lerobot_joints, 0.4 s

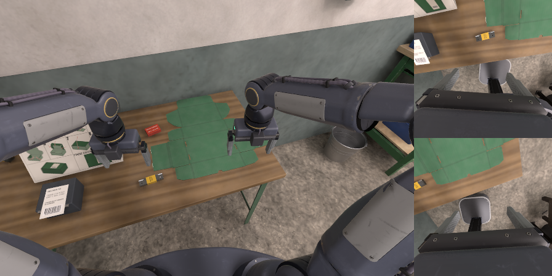R joints -10 19 7 105 -24 64 29, 418 -153 1077, 0 0 -100, 0 -100 0, 110. L joints -9 12 0 110 -22 63 20, 392 214 1078, 0 0 -100, 0 -100 0, 110. Torso joints 578. Base. Head -3 50. Camera 49 0 1587, 64 -4 -77, -6 -100 0
{"right_j1.pos": -10.3, "right_j2.pos": 19.3, "right_j3.pos": 7.0, "right_j4.pos": 104.6, "right_j5.pos": -23.9, "right_j6.pos": 64.4, "right_j7.pos": 28.9, "right_grip.pos": 100, "left_j1.pos": -8.9, "left_j2.pos": 11.8, "left_j3.pos": -0.3, "left_j4.pos": 110.0, "left_j5.pos": -22.2, "left_j6.pos": 63.2, "left_j7.pos": 19.6, "left_grip.pos": 100, "t1.pos": 577.5, "forward.pos": 0.0, "left.pos": 0.0, "turn_left.pos": 0.0, "pan.pos": -3.2, "tilt.pos": 50.1}

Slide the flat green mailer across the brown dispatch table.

{"right_j1.pos": -10.4, "right_j2.pos": 19.4, "right_j3.pos": 7.0, "right_j4.pos": 104.5, "right_j5.pos": -23.9, "right_j6.pos": 64.5, "right_j7.pos": 29.1, "right_grip.pos": 100, "left_j1.pos": -8.8, "left_j2.pos": 11.7, "left_j3.pos": -0.3, "left_j4.pos": 109.9, "left_j5.pos": -22.2, "left_j6.pos": 63.2, "left_j7.pos": 19.4, "left_grip.pos": 100, "t1.pos": 577.5, "forward.pos": 12.5, "left.pos": -100.3, "turn_left.pos": 5.2, "pan.pos": -3.2, "tilt.pos": 50.1}
